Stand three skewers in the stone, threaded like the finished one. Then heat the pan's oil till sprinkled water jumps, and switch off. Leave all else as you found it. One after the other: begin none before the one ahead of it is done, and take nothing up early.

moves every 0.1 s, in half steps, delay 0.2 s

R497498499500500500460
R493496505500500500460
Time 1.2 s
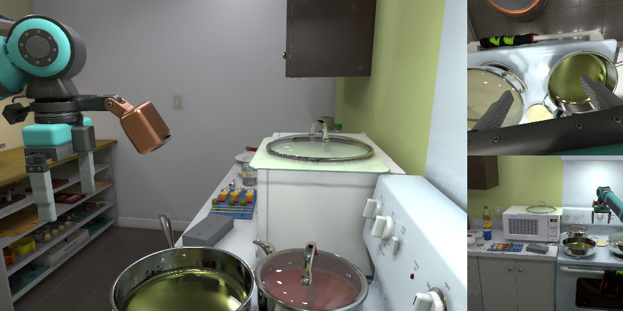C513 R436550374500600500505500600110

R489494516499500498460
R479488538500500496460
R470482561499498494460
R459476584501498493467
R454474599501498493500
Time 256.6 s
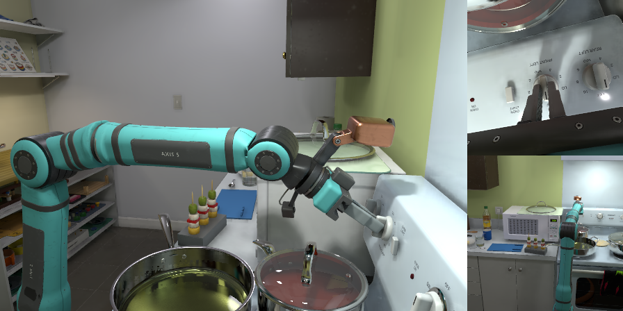C513 R566569391581557485519499598011

R497496503529504496500
R497496503536506493500
R498496501541506493500
R498496501542508492500
R498496501542508492500
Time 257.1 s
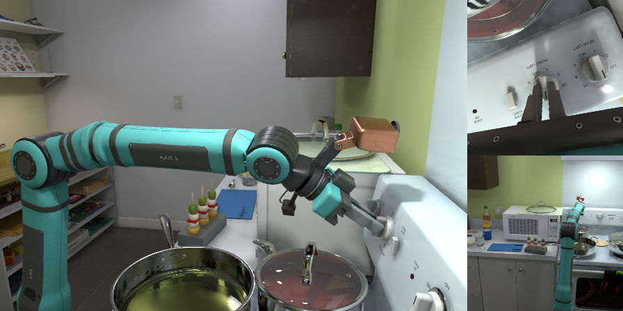C513 R566569391583556494522478595011

R497496503542508492500
R497496503542508492500
R497496503541508493500
R497496503538506492500
R497496503532506494500
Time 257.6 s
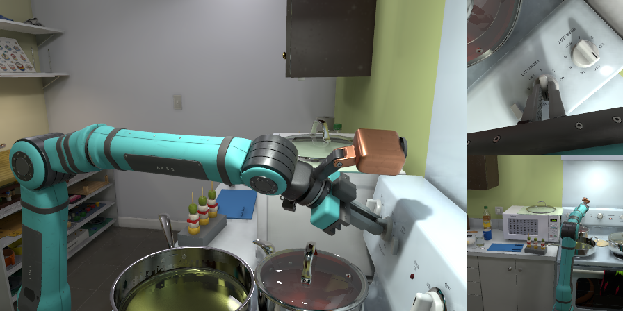C513 R566569391586551507525447581011

R497496503528504494500
R497496503520504496500
R497498503514502498500
hold
hold
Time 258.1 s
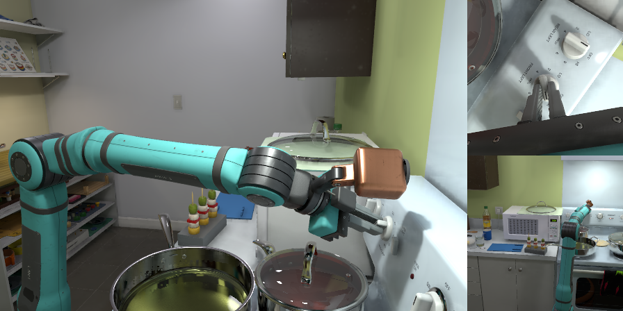C513 R566569391588545513525431568011

hold
R497496503500500500521
hold
hold
R498500501
R492498501
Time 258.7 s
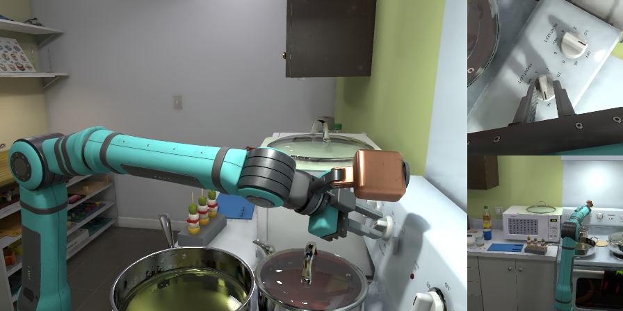C513 R566569391588545514525430567032

R480496504
R458490510
R437486515498498501500
R417482519495498502500
R399482523487498506500
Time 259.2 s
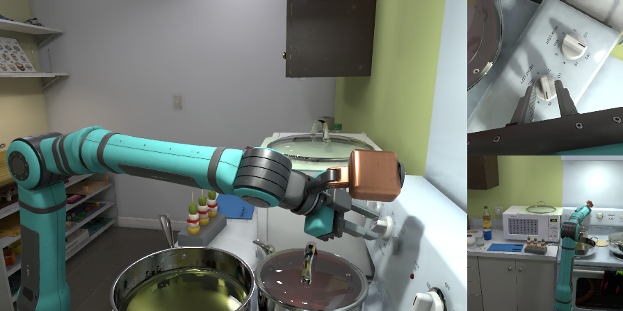C513 R562568392588545514525430567032

R387480526483496510500
R375480529477496512500
R371480529476496515500
R369482530474496516500
R370480533474494516500
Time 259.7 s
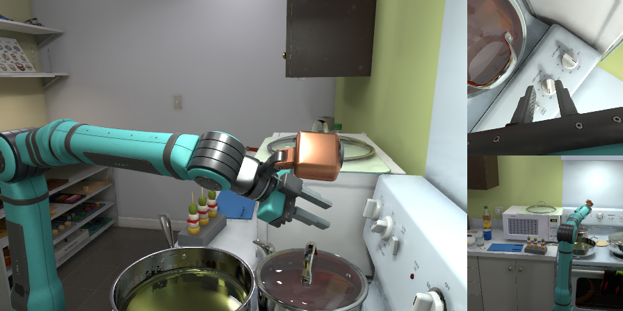C513 R538565397585551510527440575032

R372482537474494516500
R375482549476492515500
R382482563478492514500
R397486583480490513500
R415490599480490515500
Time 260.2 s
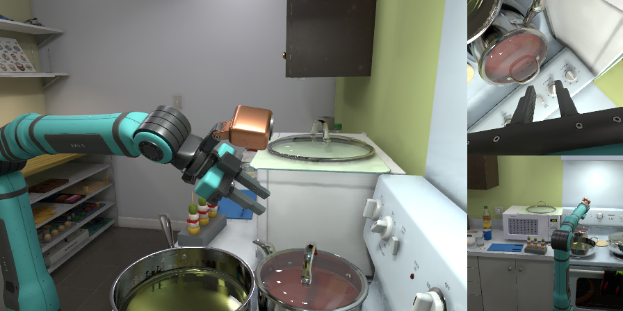C513 R510561405579562503529459587032

R435494614484488514500
R454498623488488512500
R470500629491486509500
R483504634494486507500
R490504636497486508500
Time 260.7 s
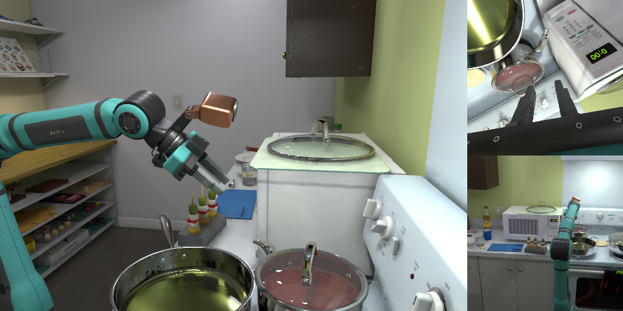C513 R494560429572569500525474593032

R493504637497488508500
R495504636497488508500
R493504637497486508500
R493504637497486508500
R493504637497486508500
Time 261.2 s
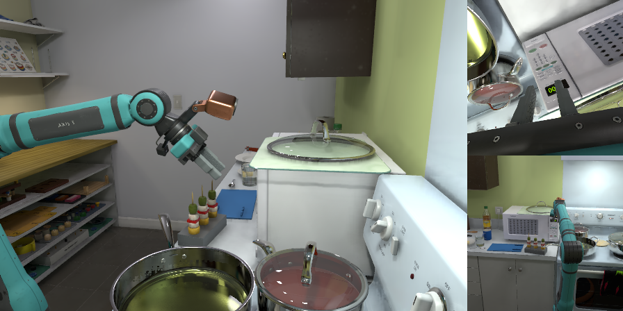C513 R492561456568573503518479596032

R494504638496486506500
R493504637496486506500
R495506638497486508500
R499508636497486508500
R504510636497486508500
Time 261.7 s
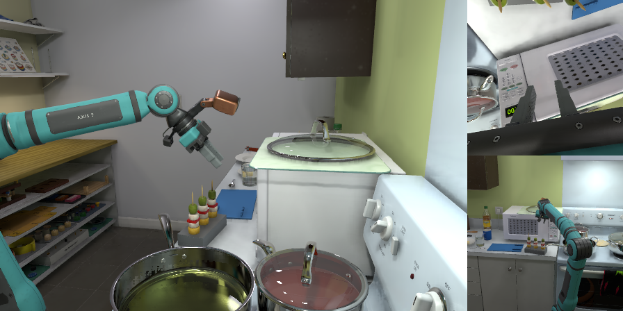C513 R490562489563577506509485598032

R506514637497486508500
R510516636497488508500
R514518636495488509500
R520520633495486509500
R523522632495486509500
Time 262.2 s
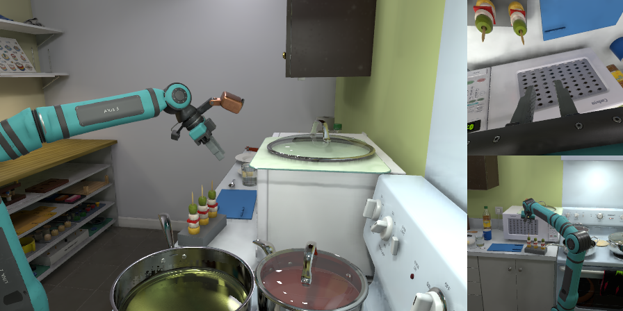C513 R491565518558581509500489599032

R526524628497486508500
R528524628497488508500
R532526626497488508500
R532526626496488506500
R533528623496486506500
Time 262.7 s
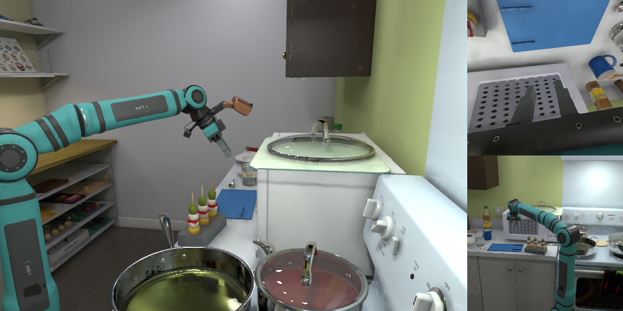C513 R496570545552585511492493599032

R531526624496486506500
R533526623497486508500
R533526623497488508500
R533526623494488507500
R531526624496488506500
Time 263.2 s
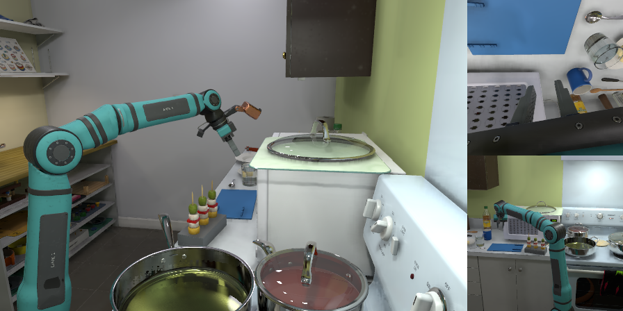C513 R505577576545588512481496598032

R533526623496488506500
R532526621496488506500
R532524617496488506500
R530522612496488506500
R524518592498490505500
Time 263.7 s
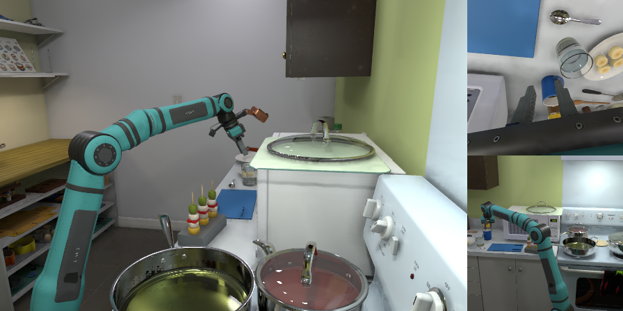C513 R512584604540591512472499596032

R516512565498494505500
R507504536499496503500
R502498514
hold
hold
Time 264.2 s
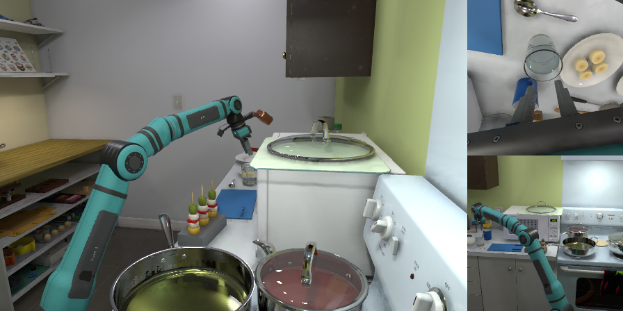C513 R517588621535593512467500594032

hold
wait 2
R498496495
hold
R498496495
hold
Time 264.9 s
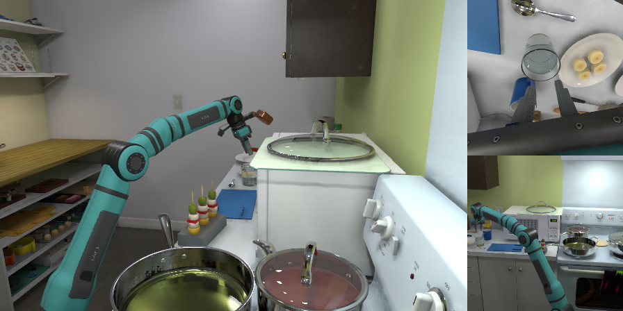C513 R517588621535593513467500594032

hold
R498496496500500500540
R498496496500500500540
R499496498500500500540
R497496499500500500540
R497496499500500500524
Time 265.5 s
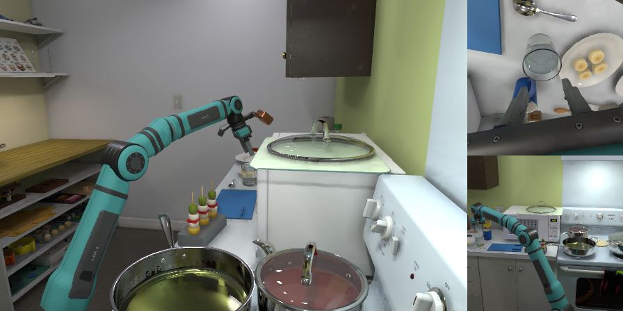C513 R517587621535593512467500594073

hold
R499502498
R499512498
R502522499
R504530498
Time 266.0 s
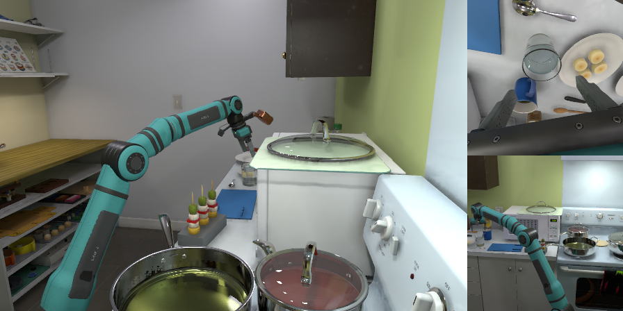C513 R517588621535593512467500594097

R504534498
R504536498
R504536498
R505536498
R505536498
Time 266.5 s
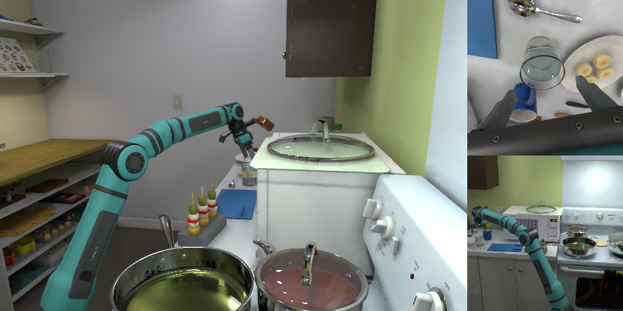C513 R518597622535593512467500594097

R504538498
R502538499
R500540500
R500538500
R499534498
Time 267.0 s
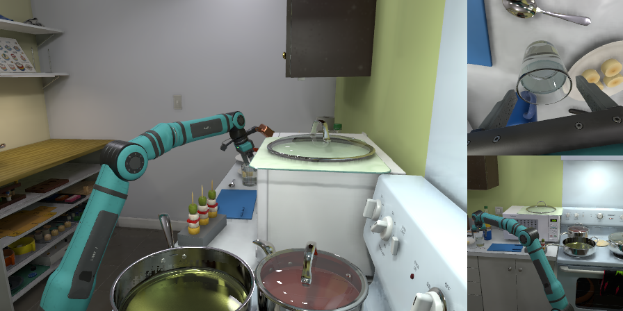C513 R520606622535593512467500594097

R499522498
R499510498
hold
hold
hold
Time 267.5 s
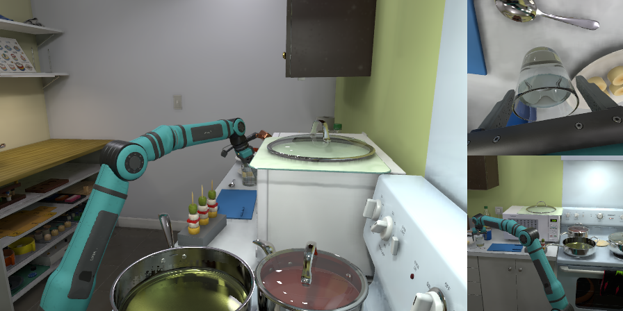C513 R520611622535593512467500594097

R498496496502500499460
R498496496502500499460
R498496496500500500460
R497496499500500500460
R497494499500500500490
R497488499500500500490
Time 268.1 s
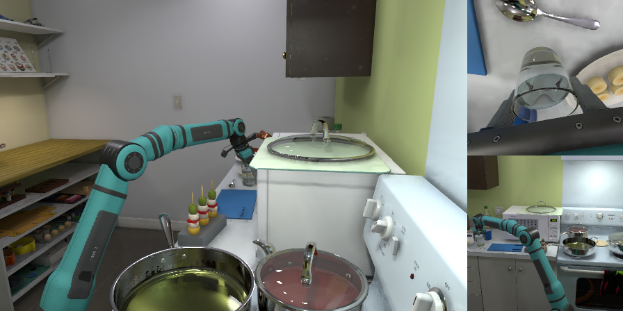C513 R520611622535593513467500594079

R497478499500500500490
R497458499
R496440495
R493424490
R490418483499502498500
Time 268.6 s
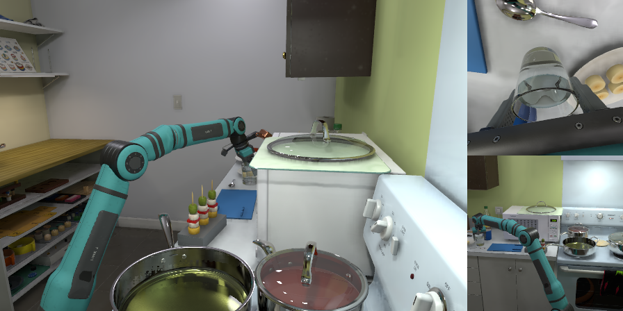C513 R520608622535593513467500594079

R484418470499504498500
R478424455500506500500
R466432432502508499500
R457440412502510499500
R448446398500512500500
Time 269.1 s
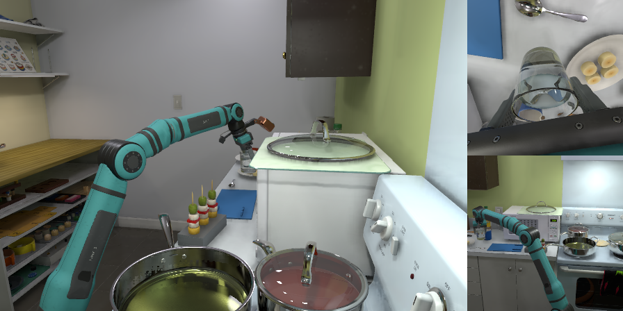C513 R517592616536593512469500595079

R446448393500512500500
R447452395498512501500
R446452393500512500500
R448450392500512500500
R447450390500512500500
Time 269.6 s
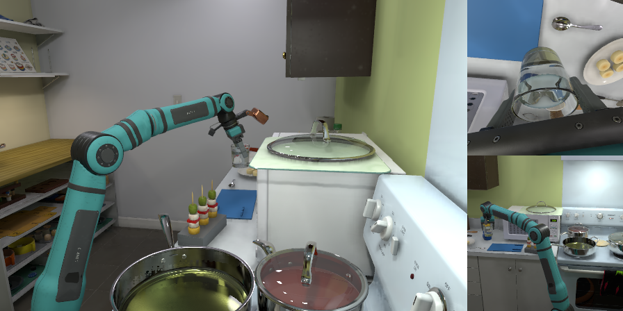C513 R507581594537593509478500597079

R448450392500512500500
R446452393498512501500
R448452392500514500500
R447452390500514500500
R448456387500514500500
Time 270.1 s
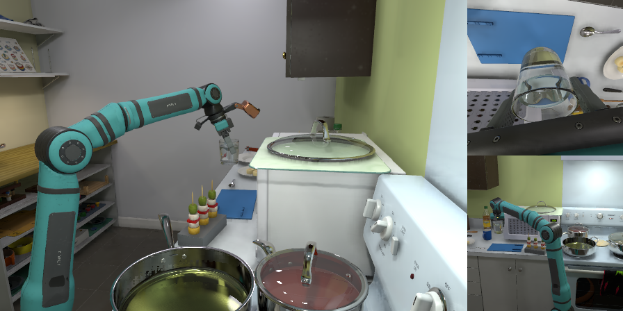C513 R495572570537593505487500599079

R450458387500512500500
R455464384500512500500
R457468383498512501500
R461474382498514501500
R463478381500514500500
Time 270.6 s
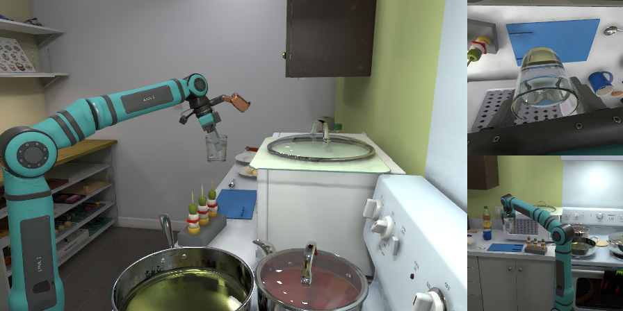C513 R485563545538593502497499600079

R465484378500514500500
R466486375500514500500
R473492374498514501500
R474496373500514500500
R477498374499514498500
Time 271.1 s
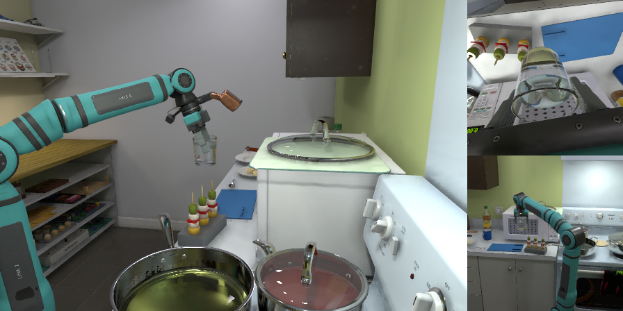C513 R477560518537593498508499600079

R476500373499514498500
R477498374497514499500
R477500374498514501500
R478500376498514501500
R478498376500514500500
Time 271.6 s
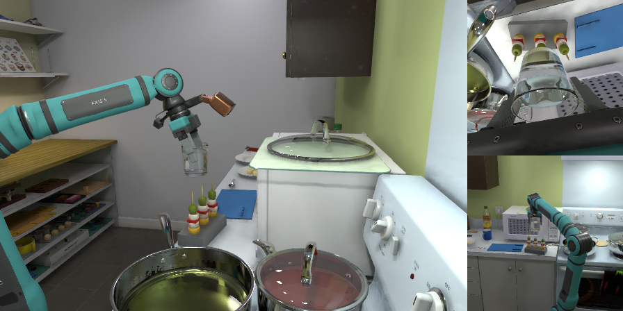C513 R473561490537593494518500598079

R479498383500514500500
R479498389499512498500
R483500407497510499500
R486498425497508499500
R490496448498506501500
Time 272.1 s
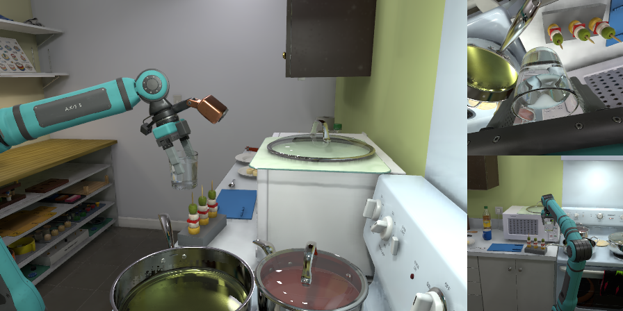C513 R468562463536593490528499596079

R494496466500504500500
hold
hold
hold
hold
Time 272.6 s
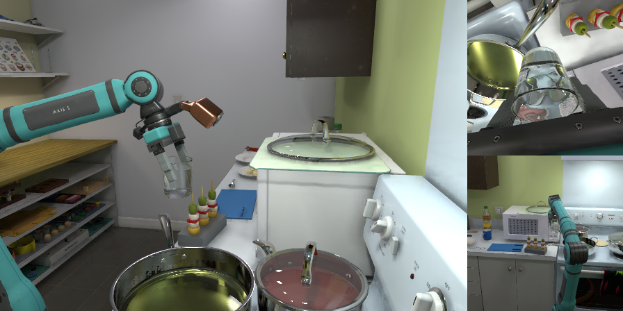C513 R467562454536593489532499595079

hold
hold
R496496502
hold
hold
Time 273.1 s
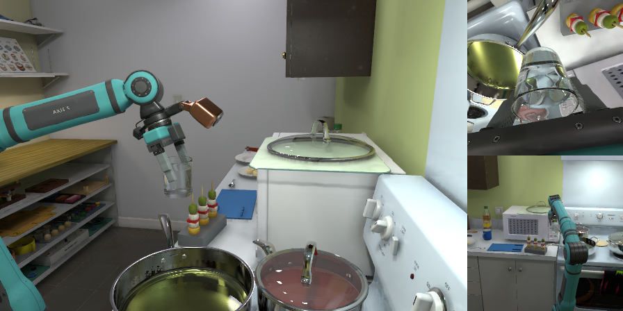C513 R467562454536593489532500595079

hold
hold
hold
hold
hold
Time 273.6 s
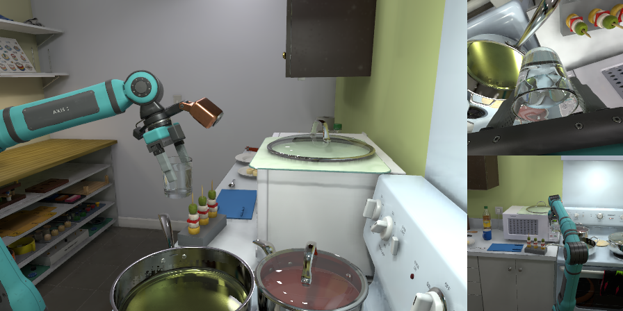C513 R467562454536593489532500595079

hold
hold
hold
hold
hold
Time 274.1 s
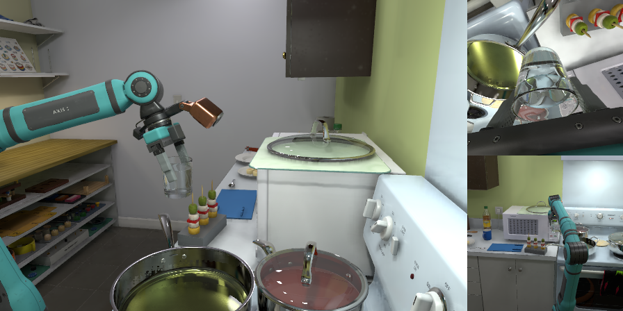C513 R467562454536593489532500595079

hold
hold
hold
hold
hold
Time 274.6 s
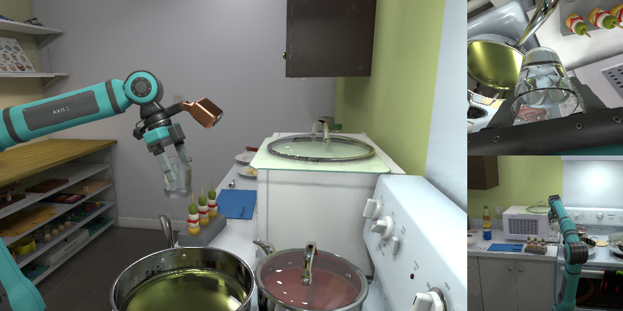C513 R467562454536593489532500595079

hold
hold
hold
hold
hold
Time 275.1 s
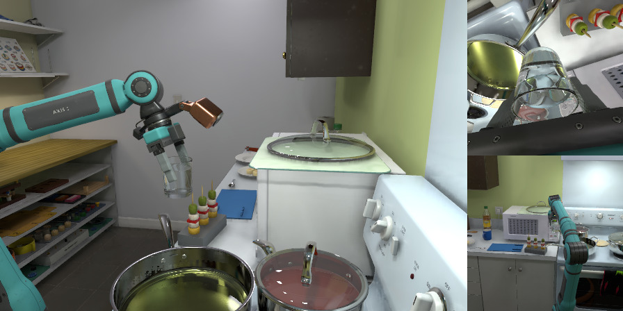C513 R467562454536593489532500595079

hold
hold
hold
hold
hold
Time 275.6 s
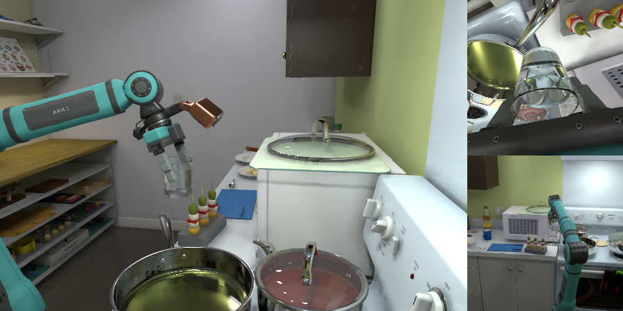C513 R467562454536593489532500595079

hold
hold
hold
hold
hold
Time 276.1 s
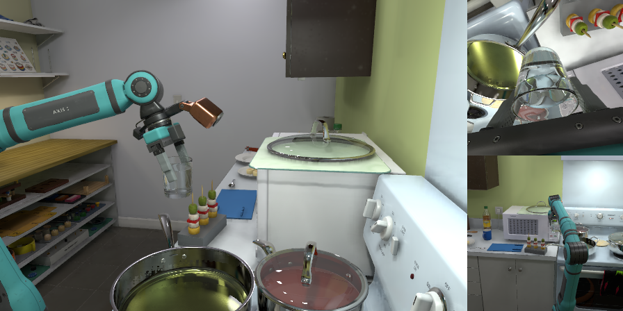C513 R467562454536593489532500595079

hold
hold
hold
hold
hold
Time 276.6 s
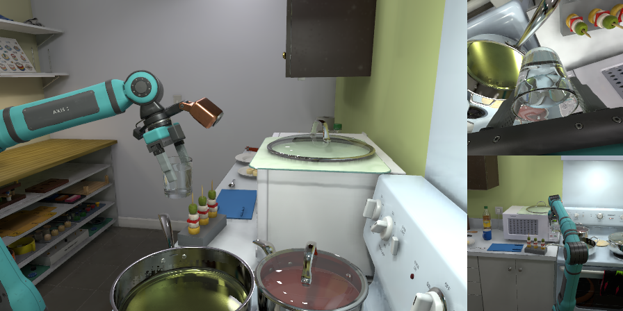C513 R467562454536593489532500595079

hold
hold
hold
hold
hold
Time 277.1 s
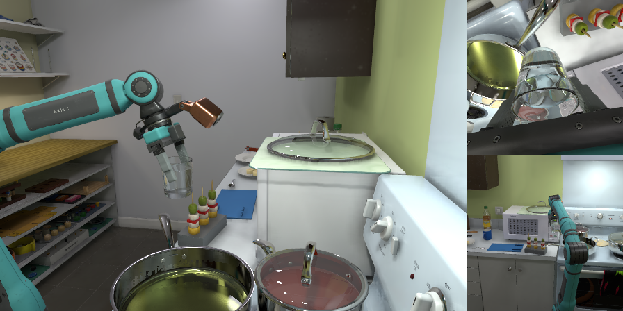C513 R467562454536593489532500595079

hold
hold
hold
hold
hold
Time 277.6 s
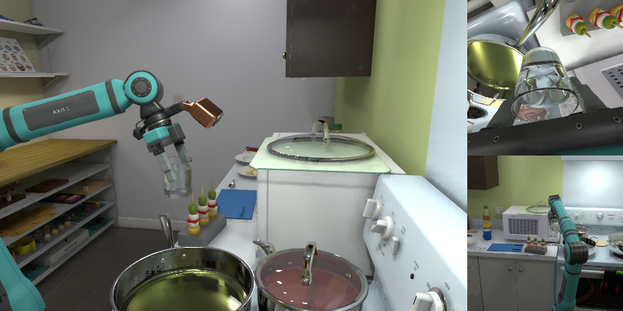C513 R467562454536593489532500595079

hold
hold
hold
hold
hold
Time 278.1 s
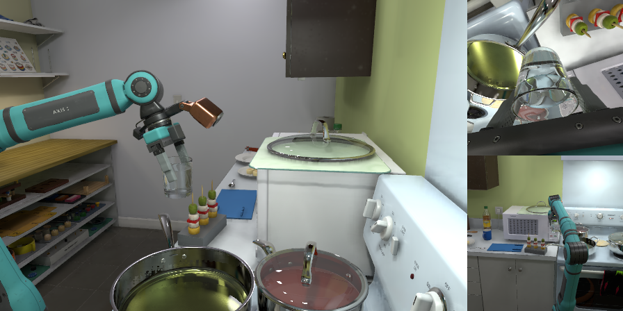C513 R467562454536593489532500595079

hold
hold
hold
hold
hold
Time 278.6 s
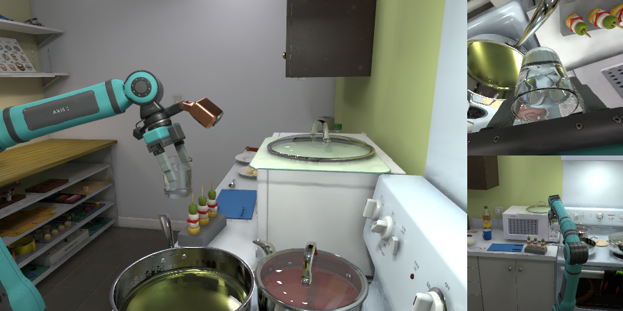C513 R467562454536593489532500595079

hold
hold
hold
hold
hold
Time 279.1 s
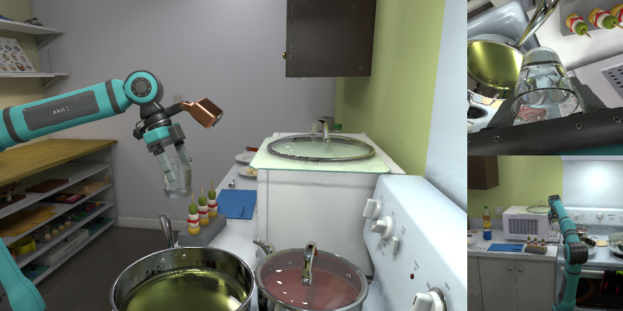C513 R467562454536593489532500595079

hold
hold
hold
hold
hold
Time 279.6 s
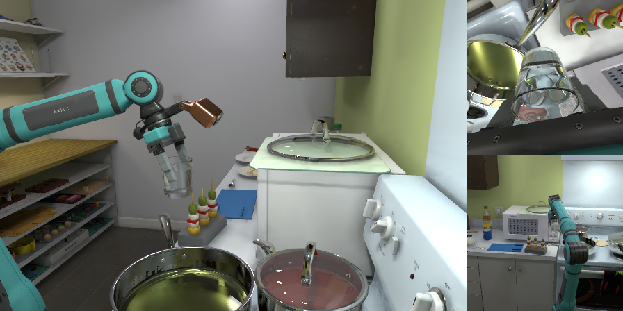C513 R467562454536593489532500595079

hold
hold
hold
hold
hold
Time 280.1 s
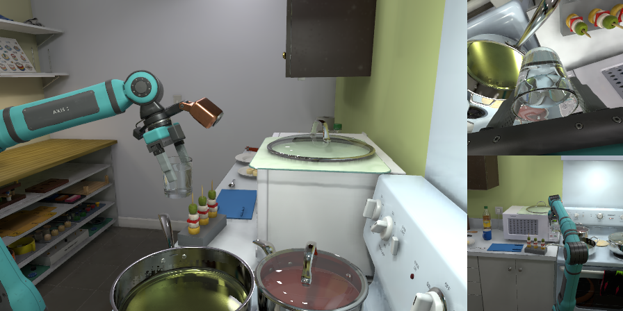C513 R467562454536593489532500595079

hold
hold
hold
hold
hold
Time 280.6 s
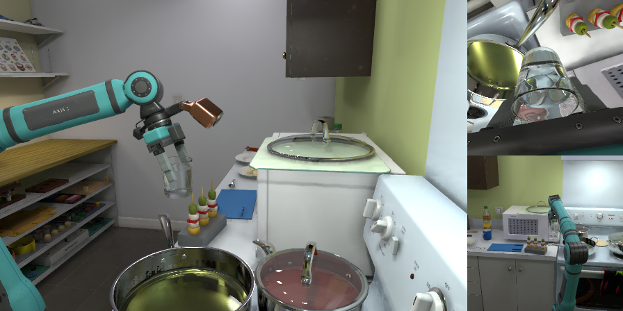C513 R467562454536593489532500595079

hold
hold
hold
hold
hold
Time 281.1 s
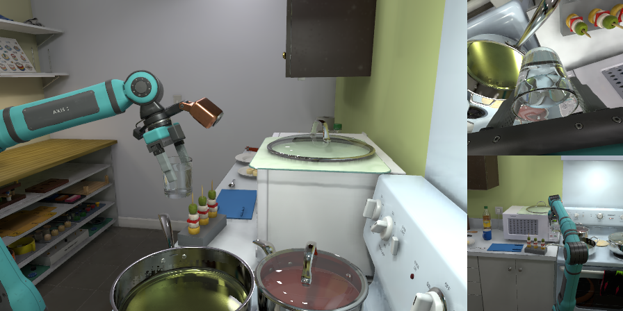C513 R467562454536593489532500595079

hold
hold
hold
hold
hold
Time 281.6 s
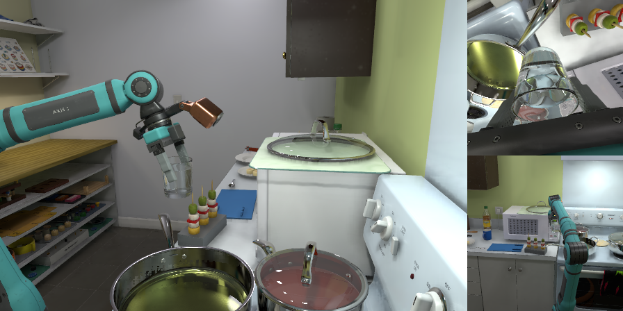C513 R467562454536593489532500595079

hold
hold
hold
hold
hold
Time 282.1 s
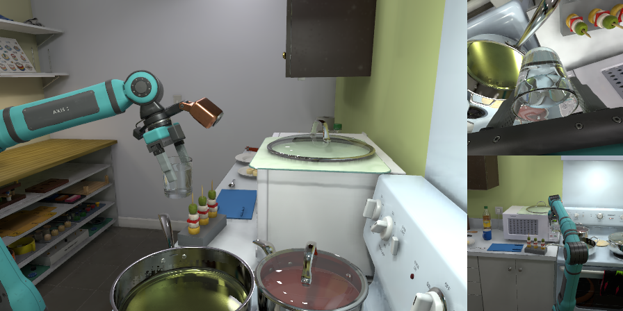C513 R467562454536593489532500595079

hold
hold
hold
hold
hold
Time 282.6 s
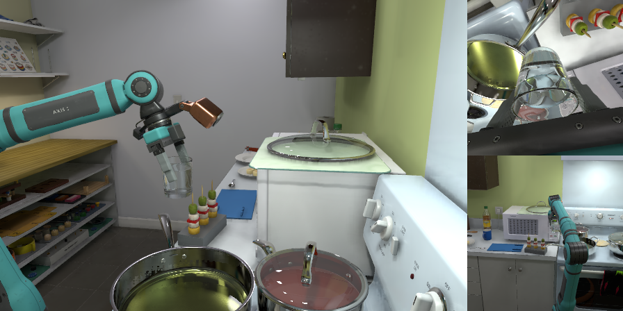C513 R467562454536593489532500595079

hold
hold
hold
hold
hold
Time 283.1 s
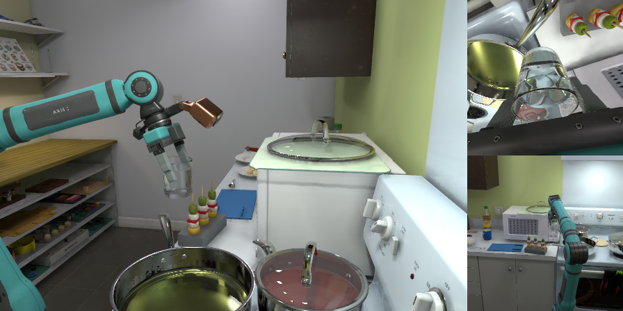C513 R467562454536593489532500595079

hold
hold
hold
hold
hold
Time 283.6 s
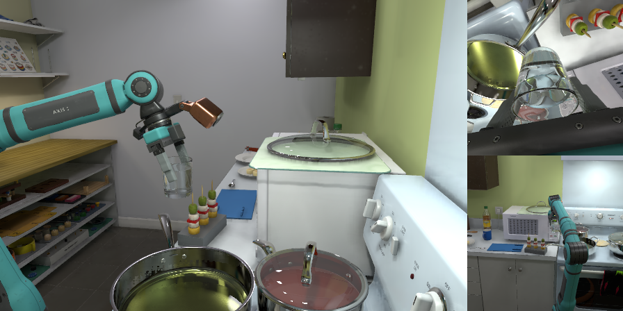C513 R467562454536593489532500595079

hold
hold
hold
hold
hold
